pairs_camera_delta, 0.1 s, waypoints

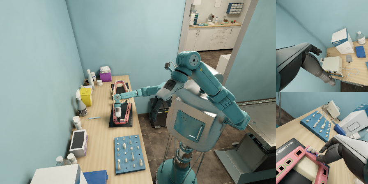R -176 269 1397, 0 81 59, 2 59 -81, 2, tips 15 34 125, 16 59 127, 6 44 68. L 96 76 604, -5 84 54, 68 -37 63, 96, tips 15 12 123, 21 -106 124, 4 -106 125. Base. Camera 1108, -1 -81 -58

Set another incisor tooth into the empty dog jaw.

R: position x=+0 y=-7 z=-5 rotation rx=+0.0 ry=+0.0 rz=-0.5 grip=+3 thumb thumb_x=+0 thumb_y=-1 thumb_z=+0 index index_x=-1 index_y=+3 index_z=+0 middle middle_x=+0 middle_y=+0 middle_z=+0 | L: rotation rx=+0.2 ry=+0.1 rz=-0.2 | base forward=-1 left=+0 turn_left=+0.0
